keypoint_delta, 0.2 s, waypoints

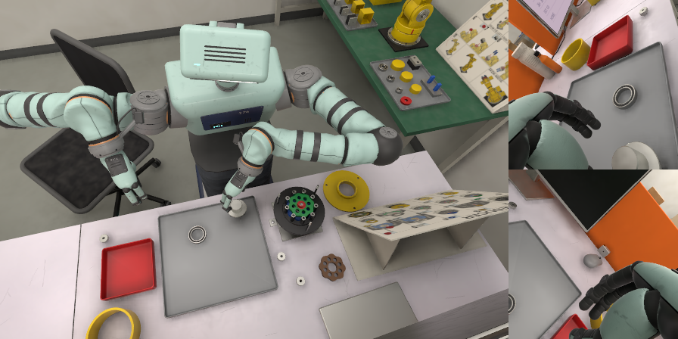R -261 577 278, 1 100 0, 39 -1 -92, 19, tips 13 24 104, 20 55 105, 5 56 105. L -50 715 325, 0 100 0, 61 0 80, 54, tips 13 -6 105, 20 -72 106, 5 -72 105. Base. Camera 832, 0 86 50, 100 -1 0

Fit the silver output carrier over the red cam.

R458501503502500506493501494t500500500m500500500 L500511500496501494504501505t500491500i500504500m500503499 B500500500
